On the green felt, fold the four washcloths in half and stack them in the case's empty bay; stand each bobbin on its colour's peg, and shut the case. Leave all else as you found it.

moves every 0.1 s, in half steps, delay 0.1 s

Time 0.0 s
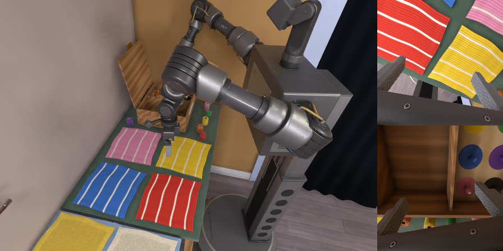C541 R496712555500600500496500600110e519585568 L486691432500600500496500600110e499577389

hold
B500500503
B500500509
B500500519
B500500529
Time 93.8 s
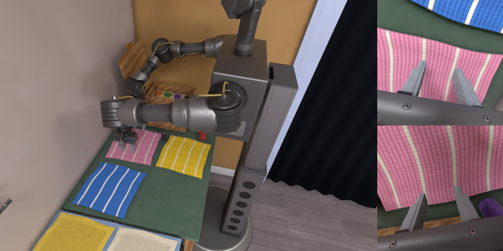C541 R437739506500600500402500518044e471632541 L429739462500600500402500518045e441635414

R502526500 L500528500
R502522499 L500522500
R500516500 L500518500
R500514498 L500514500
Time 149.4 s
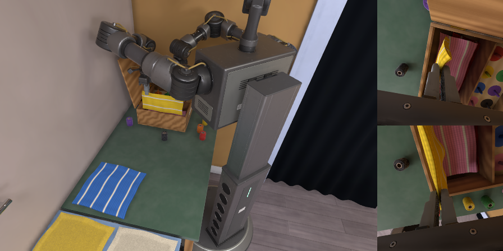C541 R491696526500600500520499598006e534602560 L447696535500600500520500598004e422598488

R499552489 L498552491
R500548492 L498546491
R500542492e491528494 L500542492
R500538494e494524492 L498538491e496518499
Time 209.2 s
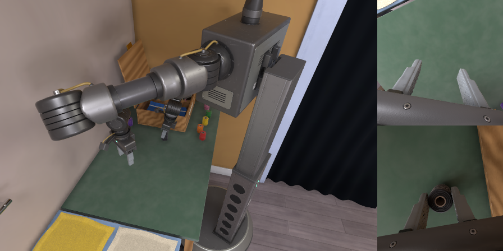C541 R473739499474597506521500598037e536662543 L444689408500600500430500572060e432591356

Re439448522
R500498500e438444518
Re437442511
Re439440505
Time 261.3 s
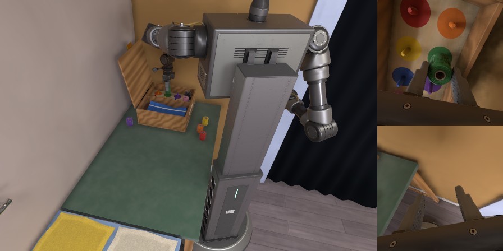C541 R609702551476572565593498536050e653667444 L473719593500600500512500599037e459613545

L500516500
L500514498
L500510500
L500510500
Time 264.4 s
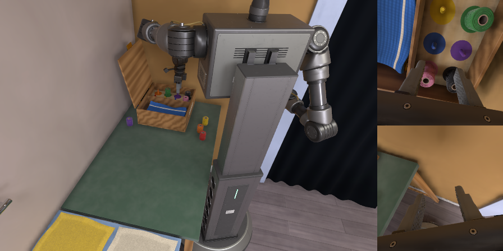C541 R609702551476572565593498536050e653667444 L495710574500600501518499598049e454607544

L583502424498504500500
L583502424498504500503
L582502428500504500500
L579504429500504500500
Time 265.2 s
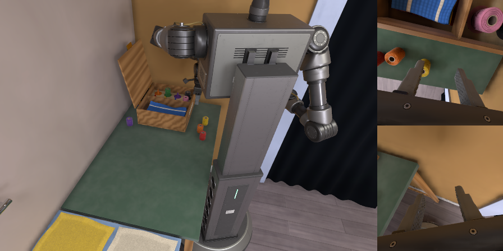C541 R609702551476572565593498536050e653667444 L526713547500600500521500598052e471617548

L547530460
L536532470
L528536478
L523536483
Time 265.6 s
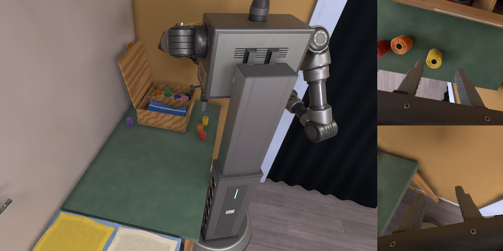C541 R609702551476572565593498536050e653667444 L534719540500600500521500598052e479623547

L518534486
L513526489
L508516492
hold
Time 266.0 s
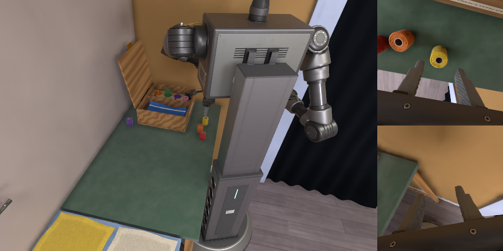C541 R609702551476572565593498536050e653667444 L537724538500600500521500598052e483628545

hold
hold
L500512500
L500524500
L498536500
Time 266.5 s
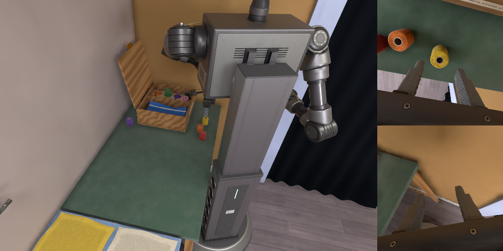C541 R609702551476572565593498536050e653667444 L537727538500600500521500598052e483629545

L498538500
L500538500
L500536500
L500530500
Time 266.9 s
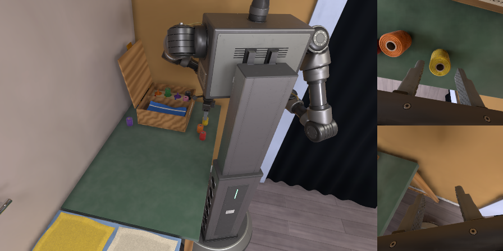C541 R609702551476572565593498536050e653667444 L537734538500600500521500598052e484633543

L500526500
L500522500
L500516500
L500510500
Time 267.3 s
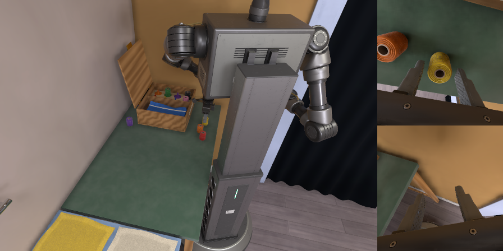C541 R609702551476572565593498536050e653667444 L537738538500600500521500598052e485636541

hold
hold
hold
L498500500500500500477
hold
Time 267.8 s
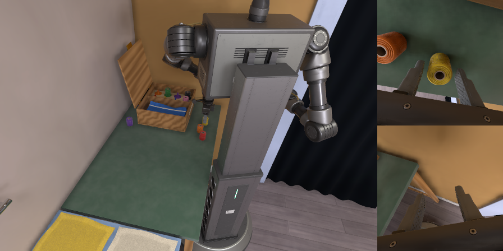C541 R609702551476572565593498536050e653667444 L537739538500600500521500598048e485636541

hold
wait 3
L500498500500500500490
hold
hold
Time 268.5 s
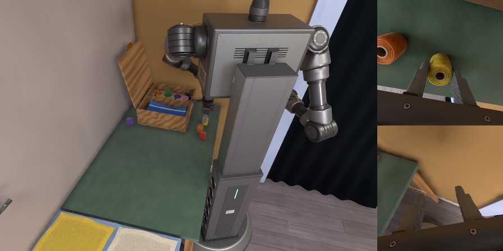C541 R609702551476572565593498536050e653667444 L536739538500600500521500598036e484636541

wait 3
L500484500
L498468501
L495450503
L493444504
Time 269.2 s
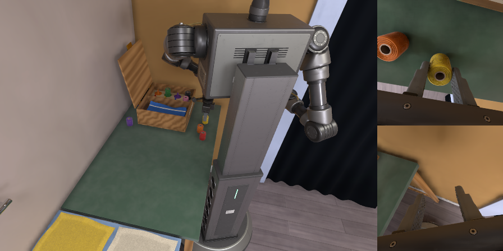C541 R609702551476572565593498536050e653667444 L536734538500600500521500598036e483633543

L493438504
L493436504
L490438506
L488440507
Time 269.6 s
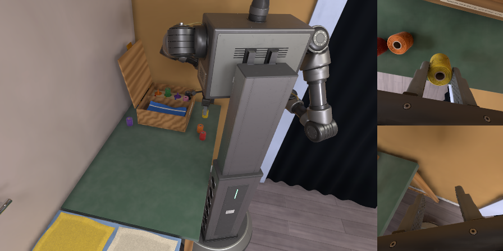C541 R609702551476572565593498536050e653667444 L535722539500600500521500598036e480626546

L481444510
L476446515
L466450520
L458452527
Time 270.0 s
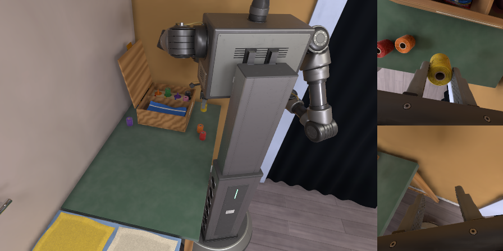C541 R609702551476572565593498536050e653667444 L530711542500600500521500598036e475618548

L452462529
L445474532
L438486536500498500500
L432494541500496500500
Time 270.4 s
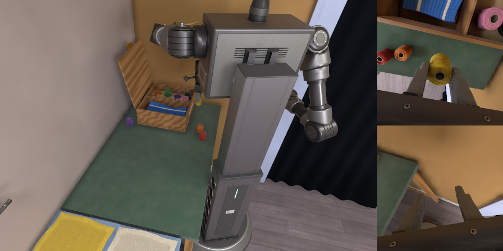C541 R609702551476572565593498536050e653667444 L520705548500600500521500598036e465611548

L425500545500496500500
L416502549500496500500
L406500555500496500500
L404498556500496500500
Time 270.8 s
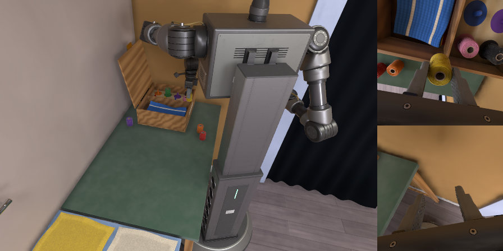C541 R609702551476572565593498536050e653667444 L504705557500600500518500598036e452608543

L401498558500496500500
L406500553502496500500
L411500550502496500500
L421500546502496500500
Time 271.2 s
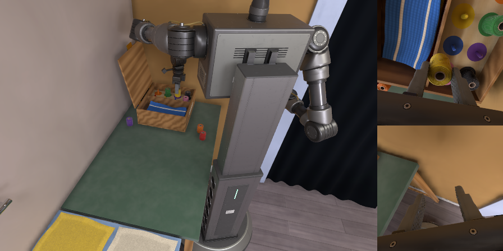C541 R609702551476572565593498536050e653667444 L486705567500600500516500599036e443605538

L433500539500494500500
L445500532
L459504523
L469508517
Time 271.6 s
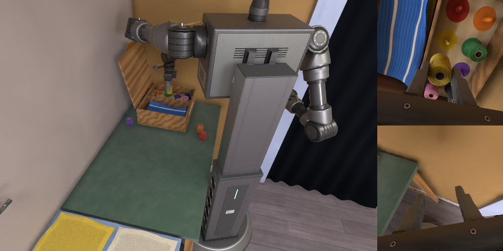C541 R609702551476572565593498536050e653667444 L475706574500600500513500599036e439604536

L474516512
L479518511
L484520508
L488516507
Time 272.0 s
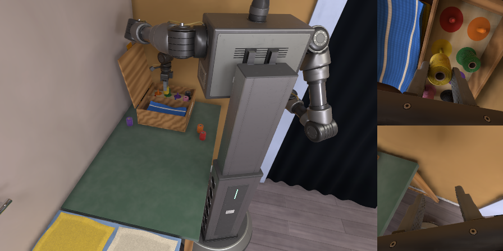C541 R609702551476572565593498536050e653667444 L470709576500600500513500599036e440605536

hold
hold
L500500500
L500500500
hold
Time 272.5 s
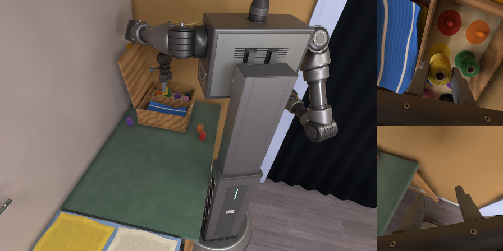C541 R609702551476572565593498536050e653667444 L469710577500600500513500599036e440606536

L502504500
L500512500
L500520500
L500524500
L500526500
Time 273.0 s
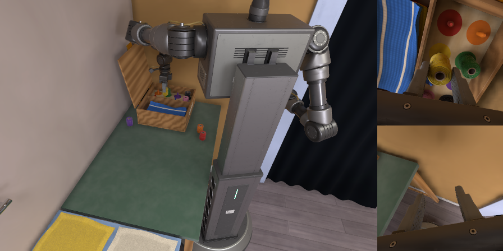C541 R609702551476572565593498536050e653667444 L469713577500600500513500599036e441608536

L500524500
L498524500
L500522500
L500520500
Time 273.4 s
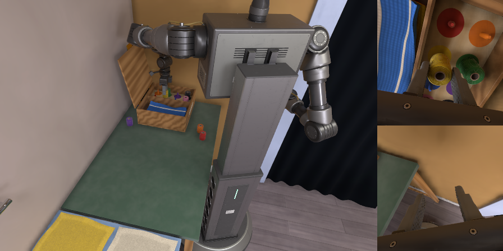C541 R609702551476572565593498536050e653667444 L469718577500600500513500599036e442611536

L500518500
L500516498
L500516500
L500512500
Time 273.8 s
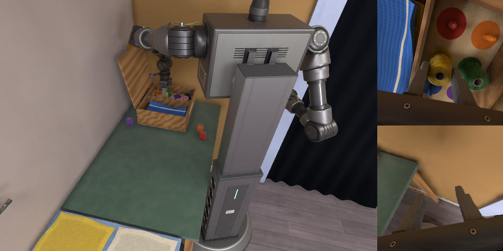C541 R609702551476572565593498536050e653667444 L469721576500600500513500599036e444613536

L500510500
L500506500
L500504500
hold
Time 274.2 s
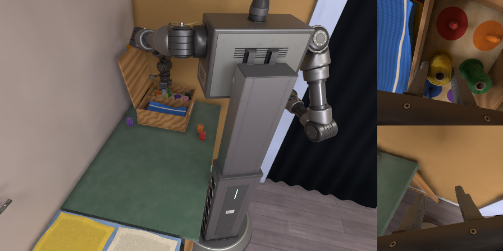C541 R609702551476572565593498536050e653667444 L469723577500600500513500599036e444614536

hold
L500500500500500500510
L500500500500500500506
hold
hold
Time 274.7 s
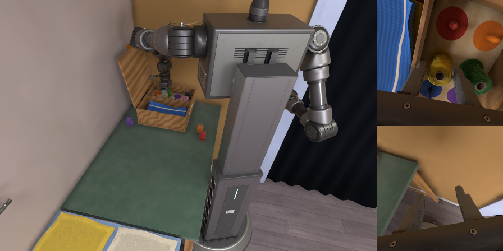C541 R609702551476572565593498536050e653667444 L469723577500600500513500599042e444615536

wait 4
L500490500
L500478500
L500464500
L500460500
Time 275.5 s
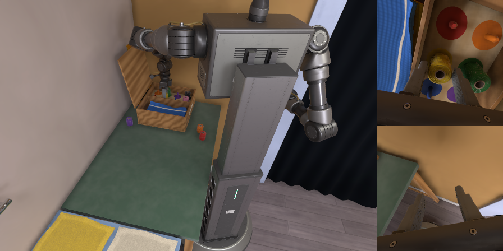C541 R609702551476572565593498536050e653667444 L469721577500600500513500599042e443612536

L500462500
L501468496
L509476490500502500500
L519482480500504500503
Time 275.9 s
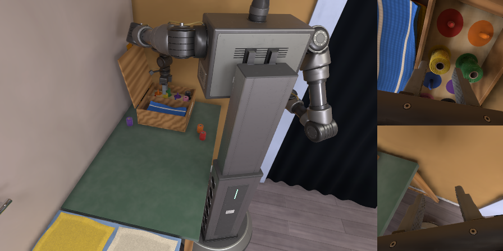C541 R609702551476572565593498536050e653667444 L469714576500600501513499599042e440608536

L535486465500506500500
L549486452500506500500
L560490443498508500500e501496502
L563494437498508500500e509500506
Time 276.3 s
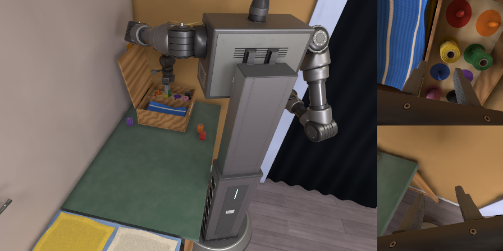C541 R609702551476572565593498536050e653667444 L477711569500600501517499599045e439607535

L563498435500510500500
L566500434500510500504
L569502430500512500500
L575502424498514500505
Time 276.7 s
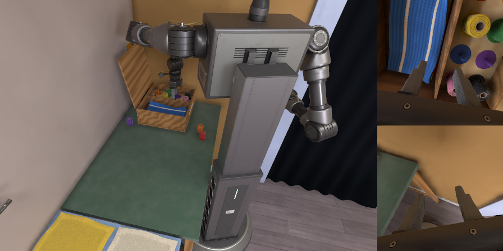C541 R609702551476572565593498536050e653667444 L489710557500600501523499597045e442609537

L577502420498514500500
L579502421498514500500
L576500424500512500500
L574502426500512500500
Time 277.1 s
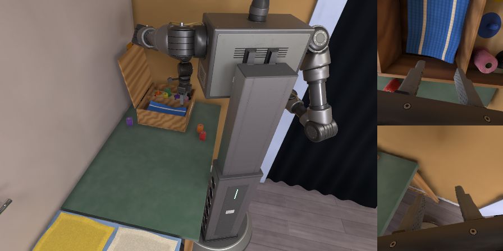C541 R609702551476572565593498536050e653667444 L504711542500600500532500595050e451614540

L571508429500512500503
L568514434500512500500
L562520439498512500500
L552524449500510500500
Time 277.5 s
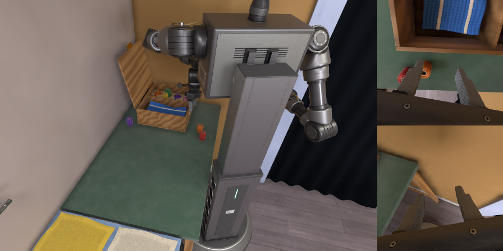C541 R609702551476572565593498536050e653667444 L517712529500600501539499592053e464621544

L541530461500508500500
L530534468e542532498
L522536477500504500500
L519536482500504500500
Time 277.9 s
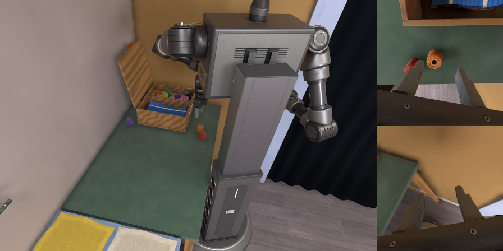C541 R609702551476572565593498536050e653667444 L525718522500600500543500590053e473627544

L516532485500504500500
L511528488
L506516493500502500500
hold
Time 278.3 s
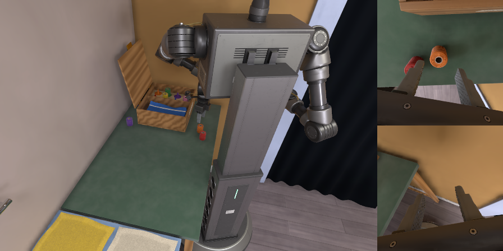C541 R609702551476572565593498536050e653667444 L528724519500600500545500589053e476632542

hold
L500500500
hold
L500506500
L500518500
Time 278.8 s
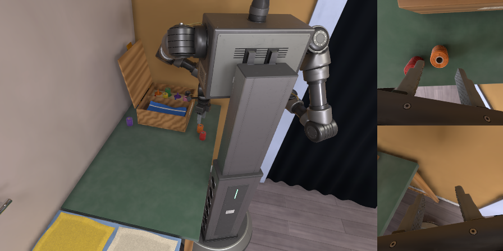C541 R609702551476572565593498536050e653667444 L528725519500600500546500589053e476632542

L498530500
L498536500
L500540498
L500538498
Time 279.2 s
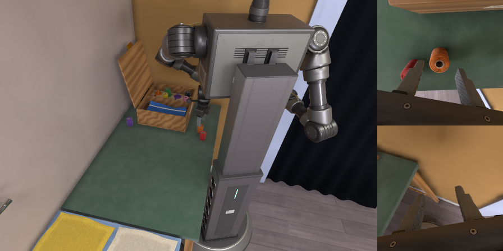C541 R609702551476572565593498536050e653667444 L528731519500600500546500589053e475636539

L500534500
L500528500
L500524500
L500518500
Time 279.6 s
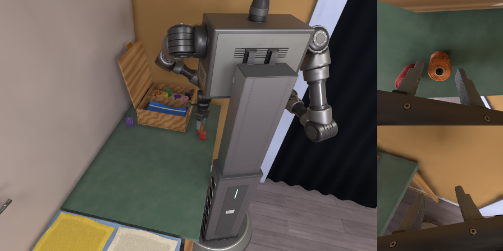C541 R609702551476572565593498536050e653667444 L528737519500600500546500589053e475640537

L500512500
L500506500
hold
hold
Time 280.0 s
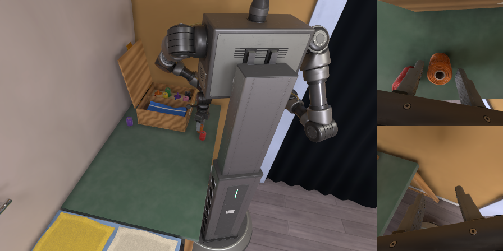C541 R609702551476572565593498536050e653667444 L528739519500600500546500589053e475640536

L500500500500500500476
hold
hold
hold
hold
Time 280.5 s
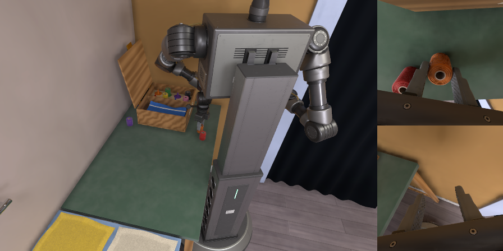C541 R609702551476572565593498536050e653667444 L528739519500600500546500589037e475640536

hold
L498484501500500500490
L497466503
L497450505
L495442503
L495438505
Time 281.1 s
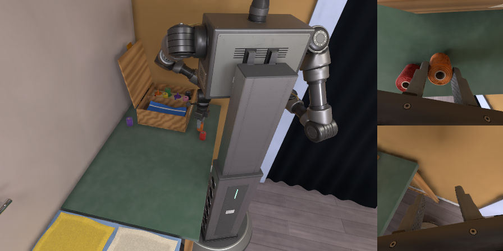C541 R609702551476572565593498536050e653667444 L527732519500600500546500589037e474636539

L495436505
L494438507
L492440508
L486446513500498500500
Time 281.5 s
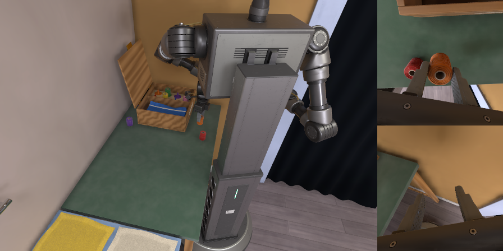C541 R609702551476572565593498536050e653667444 L526720520500600500546500589037e474628544

L483448518500494500500e490442524
L477450527500492500500e485428527
L471452532500494500500e476428521
L464462536498494500500
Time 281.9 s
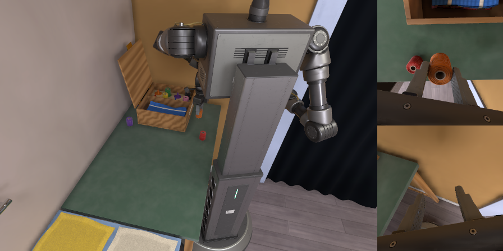C541 R609702551476572565593498536050e653667444 L523710524500600501543499590037e471616548

L464472538498494500500
L458486543500492500500
L455494547500490500500
L450500553500490500500
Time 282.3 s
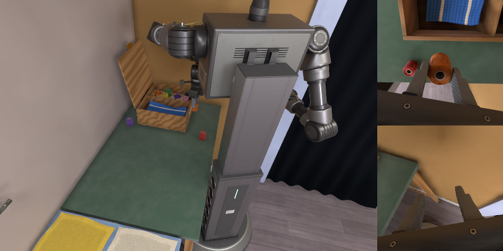C541 R609702551476572565593498536050e653667444 L515705532500600500539500592037e461610546

L446500561500490500500e440490475
L440500566502490500500
L434500568502490500500
L433500572502492500500
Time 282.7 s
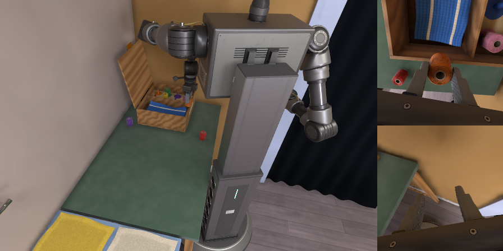C541 R609702551476572565593498536050e653667444 L505705544500600500532500595037e450607542

L430500575500492500500
L429500577500490500500
L427500579500490500500
L427500577500490500500
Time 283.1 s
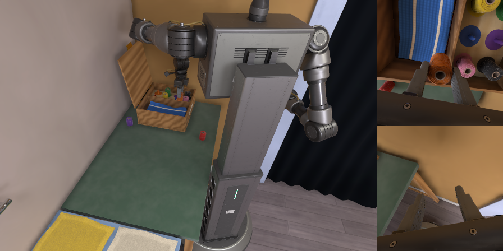C541 R609702551476572565593498536050e653667444 L491705558500600500526500596037e442604538

L427498579500490500500
L429498577502490500500
L432498574502492500500
L438500569502492500500
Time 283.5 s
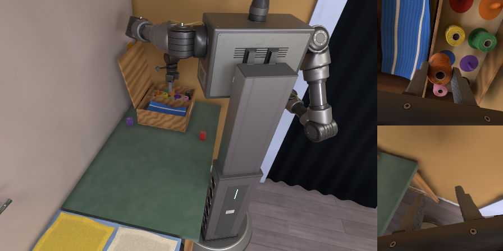C541 R609702551476572565593498536050e653667444 L477705573500600500520500598037e441602537

L441500564500490500500e518490517
L446500559500490502500
L452498554501490502500
L460500546502490500500
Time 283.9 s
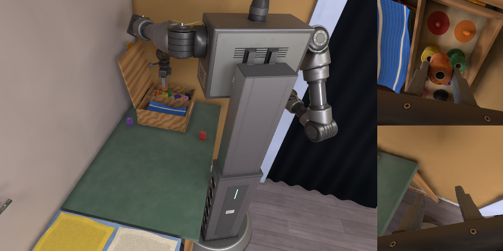C541 R609702551476572565593498536050e653667444 L466705585500600500514500599037e444601540

L466500539502492500500
L472504530500494500500
L475508525
L480516522500500500500
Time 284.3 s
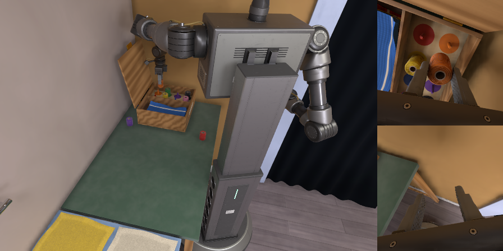C541 R609702551476572565593498536050e653667444 L459706592500600500509500600037e448602542

L483520518
L485520517
L488514514
L494508507
